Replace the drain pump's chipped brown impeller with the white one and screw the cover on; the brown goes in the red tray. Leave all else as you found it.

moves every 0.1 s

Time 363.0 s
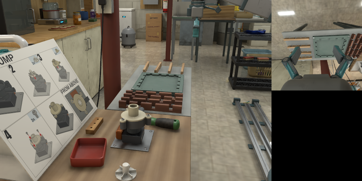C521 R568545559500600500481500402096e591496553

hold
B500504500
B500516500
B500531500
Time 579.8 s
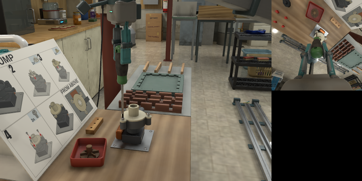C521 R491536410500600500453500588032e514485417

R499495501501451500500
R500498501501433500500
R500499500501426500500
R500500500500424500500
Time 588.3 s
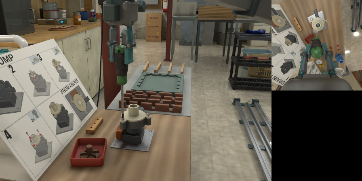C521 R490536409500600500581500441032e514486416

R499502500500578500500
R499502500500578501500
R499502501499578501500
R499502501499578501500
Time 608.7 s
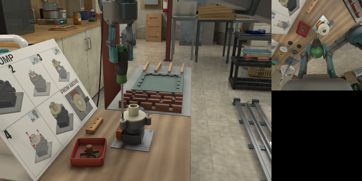C521 R490535409500600500580500560032e513485416

hold
hold
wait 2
R501504500
R502507500500502500500
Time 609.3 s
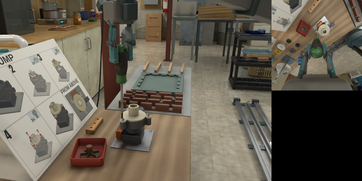C521 R490535409499600500578501563032e514485416

R501508500500516499500
R500505500500533500500
R499503500500546500500
R499503500500552500500
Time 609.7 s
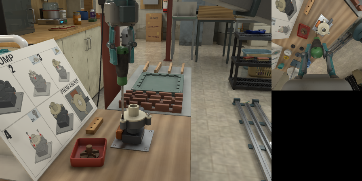C521 R491537409499600500592501538032e514486416

R499503500500553500500
R499503500500553500500
R499503500500553500500
R499503500499553500500
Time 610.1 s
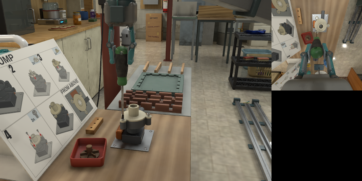C521 R491537409499600500598501478032e514486416

R499503500499553500500
R499503500499554500500
R499503500500554500500
R499503500500554500500
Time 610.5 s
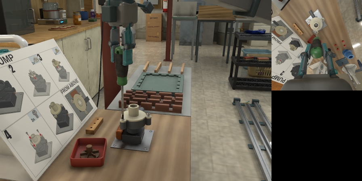C521 R490537409499600500567500426032e514486416

R499503500500553500500
R499503500499553500500
R499503500499553500500
R499503500499553500500
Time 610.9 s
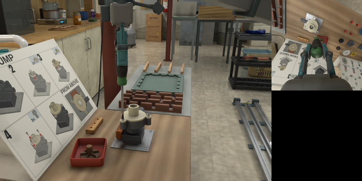C521 R490537409500600500512500401032e513486416

R499503500500553500500
R499503500500554500500
R499503500499554501500
R500503500499554501500
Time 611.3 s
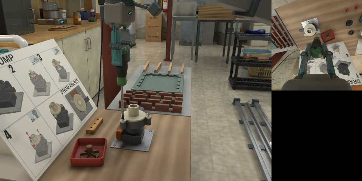C521 R490537409500600500454500411032e513486416

R500503500499554501500
R499503500499552500500
R499503500500543500500
R500500500500498500500
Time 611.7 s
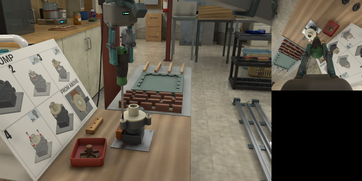C521 R490537409500600500413500450032e513486416

R500500500
hold
hold
hold
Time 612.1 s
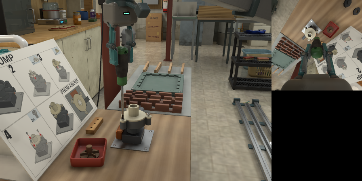C521 R490537409500600500421500439032e513486416

R500495500
R500490500500497500500
R501489500500477500500
R502493500500455500500
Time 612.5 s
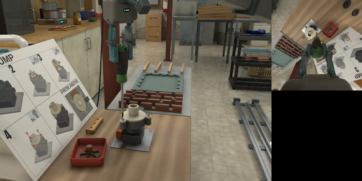C521 R490535409500600500422500437032e513484416

R505497499500438500500
R507498499500431500500
R510498499500429500500
R512497500500428500500
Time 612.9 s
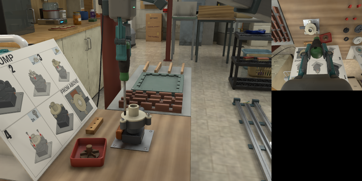C521 R492533409500600500490500400032e516483416

R514498500500428500500
R515498501500428500500
R516498501501428500500
R516499503501428500500
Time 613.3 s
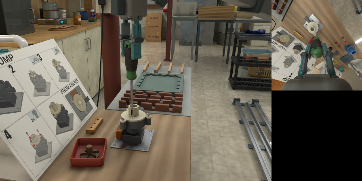C521 R497533410500600500567500426032e520483417

R517499504500429500500
R516500506500429500500
R515501507500429500500
R514502508500429500500
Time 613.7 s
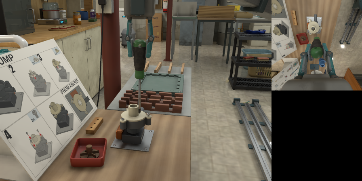C521 R503533411500600500600500499032e526483419

R513502508500429500500
R512502508500429500500
R510502508500429500500
R509502507501429500500
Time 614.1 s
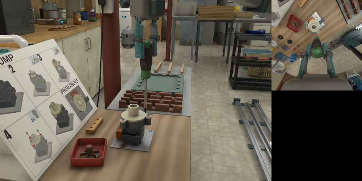C521 R507534414500600500568500573032e530484421

R506501506501429500500
R504502504500433500500
R502505502500452500500
R501509501500477500500
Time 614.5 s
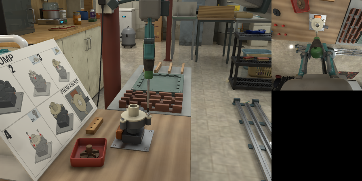C521 R508534416500600500499500600032e531485422

R501508500500514500500
R500505500500543500500
R500503500500563500500
R499503499500571500500
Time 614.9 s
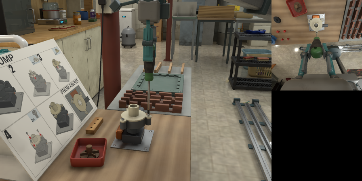C521 R509536416500600500531500595032e532486423

R499503499500573500500
R499503499500573500500
R499503500500573500500
R499503500500574500500
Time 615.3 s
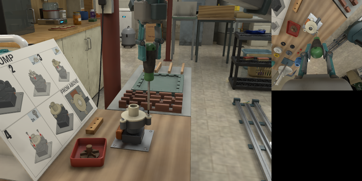C521 R508536416500600500591500541032e531486422

R499503500500574500500
R499503500500574500500
R499503500500574500500
R499503500500574500500
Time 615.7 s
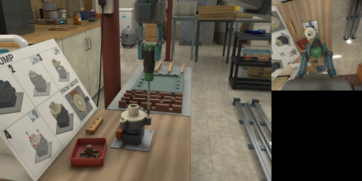C521 R508536416500600500591500459032e531486422

R499503500500573500500
R499503500500573500500
R499503500500573500500
R499503500500574500500
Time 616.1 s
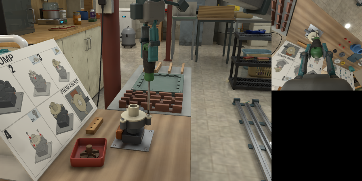C521 R508536416500600500530500405032e531486422

R499503501500574500500
R499503501500574500500
R499503501500574501500
R499503501500574501500
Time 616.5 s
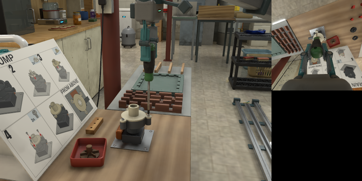C521 R508536416500600500449500414032e531486423

R500503501501573501500
R500503500501573500500
R500503500501573500500
R500503500500574500500
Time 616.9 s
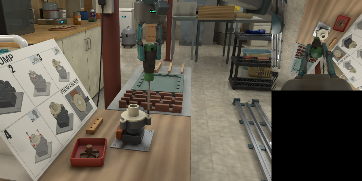C521 R508536416500600500402500481032e531486423

R500503501500574500500
R500503500500574500500
R500503500501574500500
R500503500501570500500
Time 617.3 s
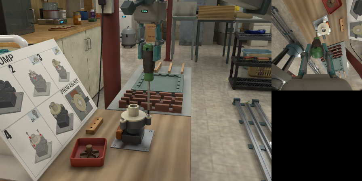C521 R508536416500600500421500561032e531486423

R500503500501550500500
hold
R500503500501510500500
hold
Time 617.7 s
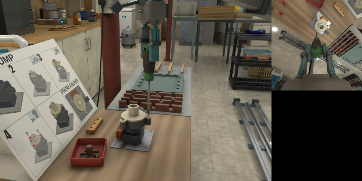C521 R508536416500600500453500588032e531486423

hold
hold
R499499500
R499496500500497500500
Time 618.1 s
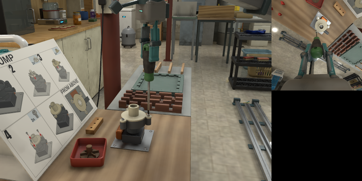C521 R508536416500600500454500589032e531486423

R499495501500476500500
R500495501500452501500
R500498500500433500500
R499499500500426500500
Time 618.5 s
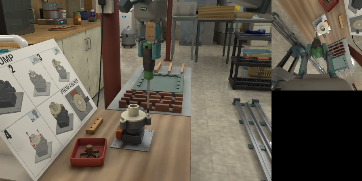C521 R508535416500600500415500552032e531485423

R499500500500424500500
R499500500500423500500
R500500500500423500500
R500500499500423500500
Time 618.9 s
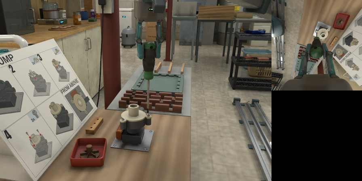C521 R508535416500600500406500467032e531485423

R500500499500423500500
R500499499500423500500
R499499500500423500500
R500499500500423500500
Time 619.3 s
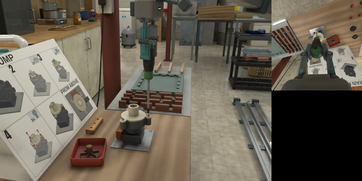C521 R508534416500600500467500406032e531485423

R500500500500423500500
R500500499500423500500
R500500499500423500500
R500500499500424500500
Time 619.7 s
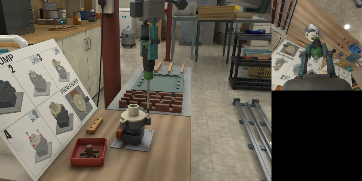C521 R508535416500600500553500415032e531485422

R501500500500424500500
R501500500500423500500
R501500500500423500500
R501500500500423500500
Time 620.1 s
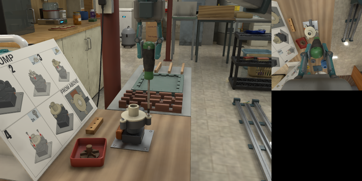C521 R508535415500600500599500487032e531485422

R501500500500423500500
R501500500500427500500
R500503500500448501500
R500506500500476501500
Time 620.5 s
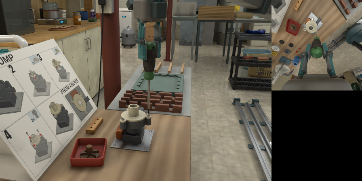C521 R508535415500600500581500558032e531485422

R500506500500515500500
R500504500500546500500
R499502500500566500500
R499502500500575500500
